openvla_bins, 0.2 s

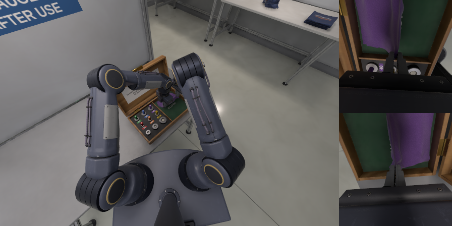R 59 -135 878, 0 50 87, -69 -63 36, 2. L -32 -60 836, 0 50 87, 68 63 -36, 7. Base. Head -9 60. Camera 779, 0 -50 -87

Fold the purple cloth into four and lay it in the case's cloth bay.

141 147 134 128 128 128 0 141 147 134 128 128 128 12 128 128 128 128 128
